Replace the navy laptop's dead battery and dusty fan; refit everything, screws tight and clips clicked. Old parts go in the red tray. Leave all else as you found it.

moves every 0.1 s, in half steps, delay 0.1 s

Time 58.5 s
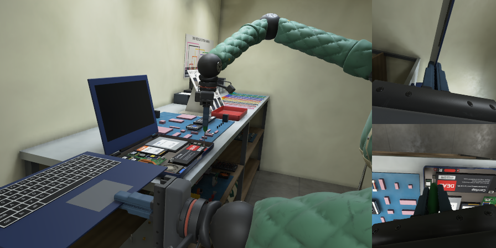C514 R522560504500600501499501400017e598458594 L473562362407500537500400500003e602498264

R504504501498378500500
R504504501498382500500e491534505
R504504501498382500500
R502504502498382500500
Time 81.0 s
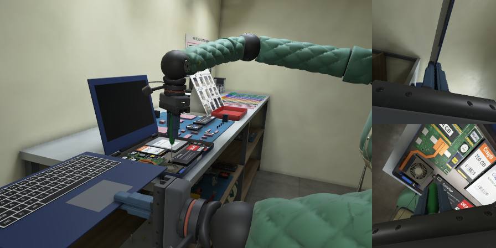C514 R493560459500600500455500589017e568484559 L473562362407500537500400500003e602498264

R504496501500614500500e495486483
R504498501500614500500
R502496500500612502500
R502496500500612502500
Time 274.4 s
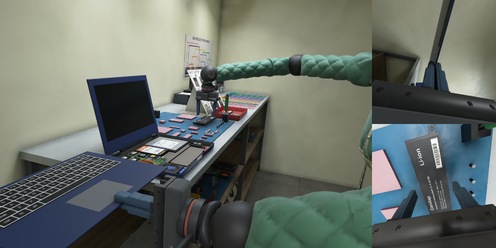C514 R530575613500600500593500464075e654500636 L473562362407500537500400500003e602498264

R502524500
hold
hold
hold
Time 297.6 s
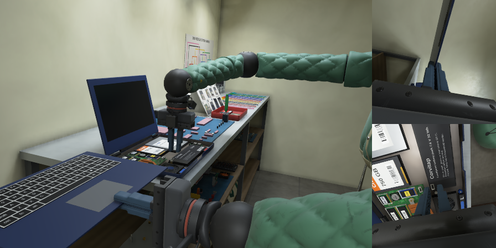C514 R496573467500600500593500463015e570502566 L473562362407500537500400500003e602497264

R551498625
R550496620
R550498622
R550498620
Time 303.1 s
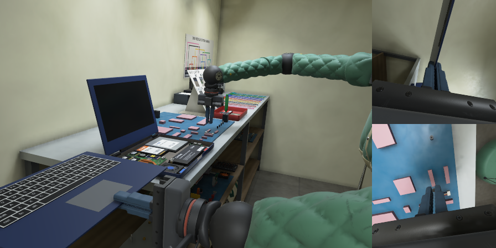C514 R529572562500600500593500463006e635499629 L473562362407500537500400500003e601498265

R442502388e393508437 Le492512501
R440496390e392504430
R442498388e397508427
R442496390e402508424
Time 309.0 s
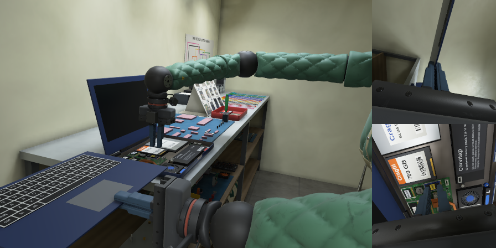C514 R481572473500600500593501463015e569502564 L473562362407500537500400500003e602498264

R565498615
R564498613
R564498613
R563498617e568498585
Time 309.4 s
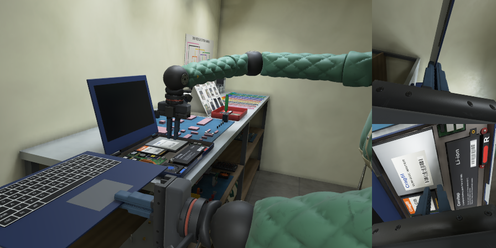C514 R493572496499600500593501463015e582501586 L473562362407500537500400500003e602498264

R563498615e572498577
R565496617e576498576
R563498615e577502570
R563496617e583502569
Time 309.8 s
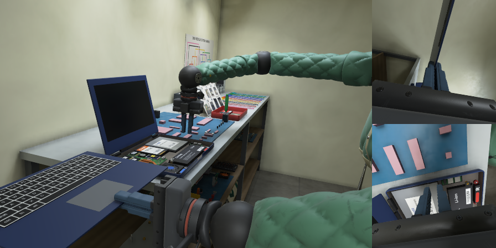C514 R506572520499600500593501463015e599500605 L473562362407500537500400500003e602498264

R565498617e586504566
R563498615e585502560 Le487502506
R563498617e586502554
R562498612e589502550 Le492514501
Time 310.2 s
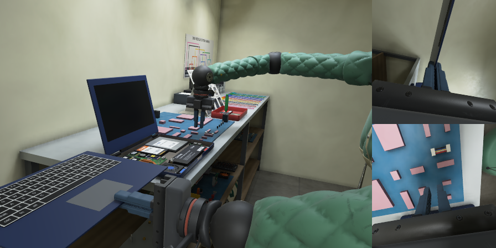C514 R519572544499600500593501463015e619499620 L473562362407500537500400500003e601497264

R564496613e591504546
R565498617e594504543 Le489508504
R564498613e591500536
R563498615e590504532
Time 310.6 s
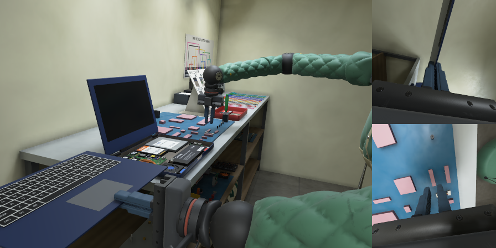C514 R532572568499600500593500463015e641499631 L473562362407500537500400500003e602497264

R562498612e587504527 Le489504504
R558496608e583504523
R554500597e572506517
R540496572e551504511
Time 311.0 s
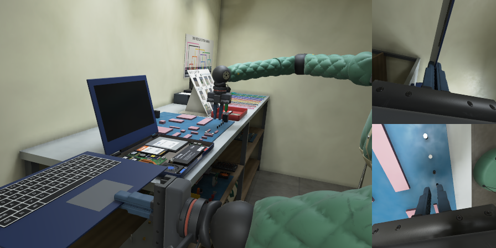C514 R544572591500600500593500463015e661499637 L473562362407500537500400500003e601497265

R530498552e532502506
R516498525e510502502
Re498498500
hold
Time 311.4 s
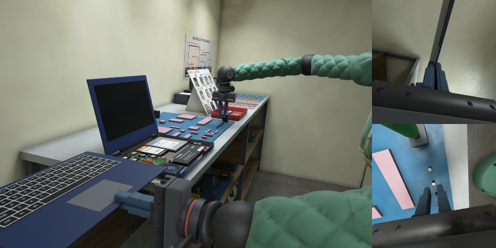C514 R550572602500600500593500463015e670500639 L473562362407500537500400500003e601498265

hold
R500514502
R500530502
R500536502
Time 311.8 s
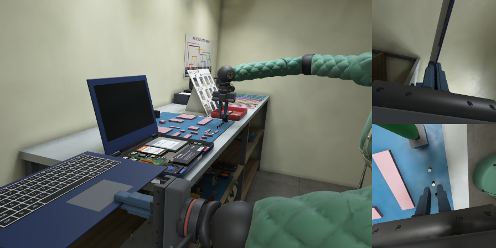C514 R550573602500600500593500463015e670499639 L473562362407500537500400500003e601498265

R502526500
R502516500
hold
R502500500
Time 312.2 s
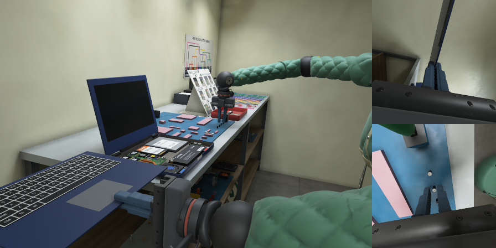C514 R550579602500600500593500463015e669502639 L473562362407500537500400500003e601498265

R504498501500500500485
hold
R502498500
hold
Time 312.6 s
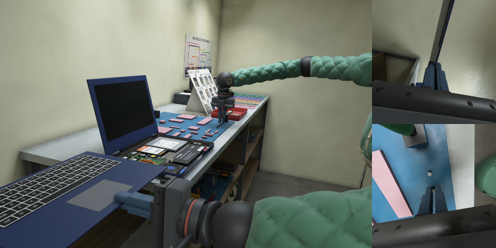C514 R550579602500600500593500463006e669502639 L473562362407500537500400500003e601498264

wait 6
R502490500
R502482500
R502478500
R502480500
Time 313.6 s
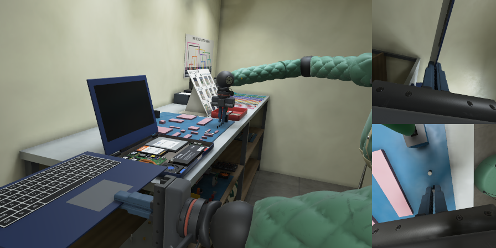C514 R550578602500600500593500463006e669501639 L473562362407500537500400500003e601498265

hold
hold
hold
hold
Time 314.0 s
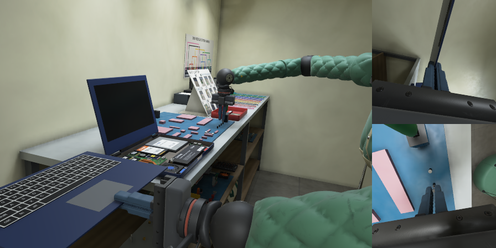C514 R550576602500600500593500463006e669501639 L473562362407500537500400500003e601498264

R499482494
R493468481
R474472449
R458490416e422498484
R446500393e401498477
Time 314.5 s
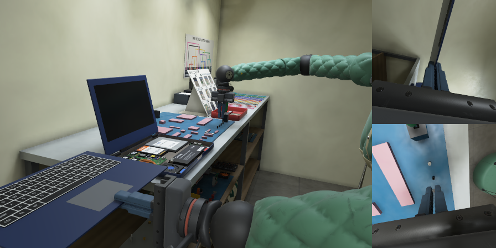C514 R547572597500600500593500463006e666500638 L473562362407500537500400500003e602498264

R441500384e388500468
R441500382e388504464
R441498382e388502458
R441500382e385504451
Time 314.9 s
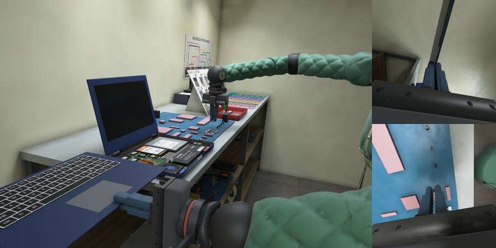C514 R535572574501600501593500463006e646499633 L472562362407500537500400500003e601497265

R439500382e384508445
R439498384e389504440 Le492508501
R441500384e390504434
R439498382
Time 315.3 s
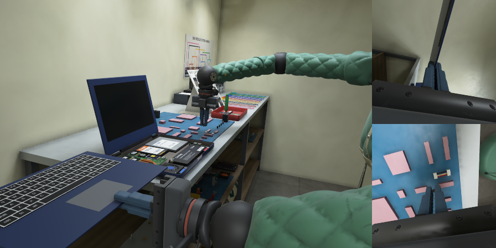C514 R522573549501600500593500463006e623499623 L473562362407500537500400500003e601497265

R441496382
R441498382
R441498382
R439498382e403506406
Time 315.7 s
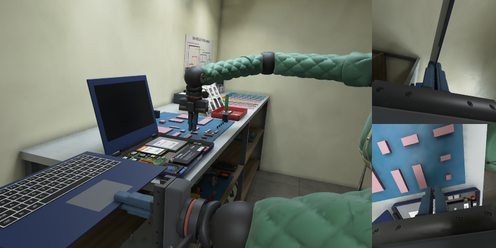C514 R509573524501600500593500463006e602500608 L473562362407500537500400500003e602498264

R441498384e408504401
R441498382
R441500382
R439498382
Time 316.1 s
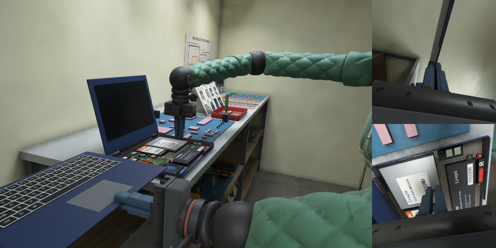C514 R496573500501600500593499463006e584501589 L473562362407500537500400500003e602498264

R439498382
R441498384
R441496384
R444496389
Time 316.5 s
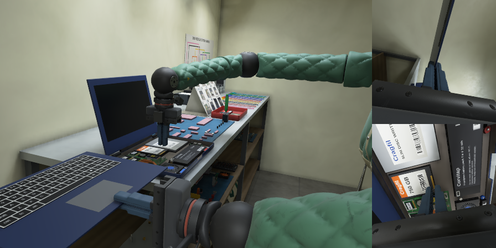C514 R483574475501600500593499463006e570503566 L473562362407500537500400500003e602498264

R450496400
R462498426
R476496453
R487496480
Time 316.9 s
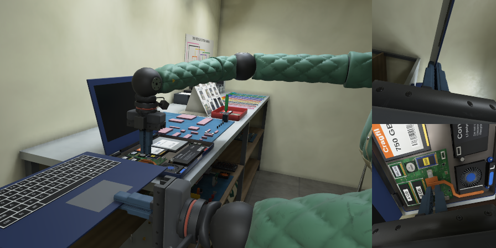C514 R472574454501600500593499463006e561504544 L473562362407500537500400500003e602498264

hold
hold
hold
hold
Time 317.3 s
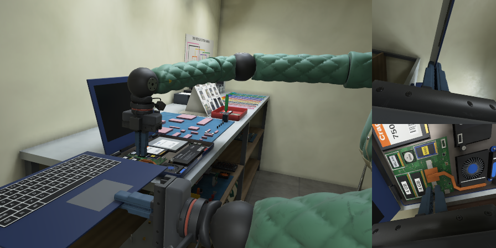C514 R470574451500600500593500463006e560504541 L473562362407500537500400500003e602498264

hold
R503510496
R501522494
R501524494
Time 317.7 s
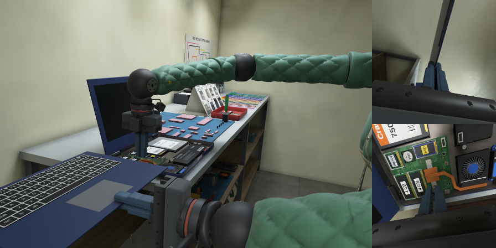C514 R470575450500600500593500463006e560505540 L473562362407500537500400500003e602498264

R501518496
R502514498
R504510501
hold
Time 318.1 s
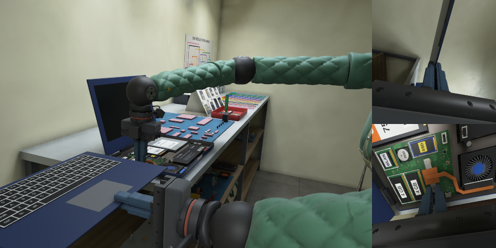C514 R470580450500600500593500463006e559508539 L473562362407500537500400500003e602498264

hold
R504504501500500500500
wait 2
R502500502
R502498502
